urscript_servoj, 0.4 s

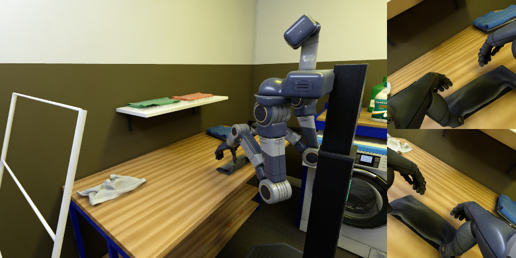R joints 29 -14 -37 130 2 -80 3, 361 -100 875, -1 21 -98, 100 9 1, 75, tips 15 2 125, 21 92 126, 4 92 125, -12 92 121, -28 93 108. L joints -25 -6 -3 126 -4 -81 25, 364 44 874, -2 -21 -98, -99 11 -1, 76, tips 15 -1 125, 21 -92 125, 4 -92 126, -13 -92 122, -28 -92 108. Torso joints 580. Base. Camera -195 950 1354, 64 -72 -28, -75 -66 -3
servoj([0.5030, -0.2525, -0.6441, 2.2720, 0.0298, -1.4047, 0.0593]) # right
rq_move(55) # right
set_thumb([0.015, 0.002, 0.125]) # right
set_index([0.021, 0.092, 0.126]) # right
set_middle([0.004, 0.092, 0.125]) # right
set_ring([-0.012, 0.092, 0.121]) # right
set_little([-0.028, 0.093, 0.108]) # right
servoj([-0.4396, -0.0975, -0.0540, 2.1984, -0.0744, -1.4204, 0.4389]) # left
rq_move(54) # left
set_thumb([0.015, -0.001, 0.125]) # left
set_index([0.021, -0.092, 0.125]) # left
set_middle([0.004, -0.092, 0.126]) # left
set_ring([-0.013, -0.092, 0.122]) # left
set_little([-0.028, -0.092, 0.108]) # left
set_torso([0.580])
set_base([0.000, 0.000, 0.0000])

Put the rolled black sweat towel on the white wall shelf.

servoj([0.4952, -0.1584, -0.6937, 2.2113, 0.0378, -1.4906, 0.1421]) # right
rq_move(24) # right
set_thumb([0.015, -0.004, 0.124]) # right
set_index([0.021, 0.098, 0.126]) # right
set_middle([0.004, 0.098, 0.125]) # right
set_ring([-0.012, 0.098, 0.121]) # right
set_little([-0.028, 0.098, 0.106]) # right
servoj([-0.4199, -0.0210, -0.0318, 2.1260, 0.0118, -1.4886, 0.3551]) # left
rq_move(23) # left
set_thumb([0.015, 0.005, 0.125]) # left
set_index([0.021, -0.098, 0.126]) # left
set_middle([0.004, -0.098, 0.126]) # left
set_ring([-0.013, -0.098, 0.122]) # left
set_little([-0.028, -0.098, 0.105]) # left
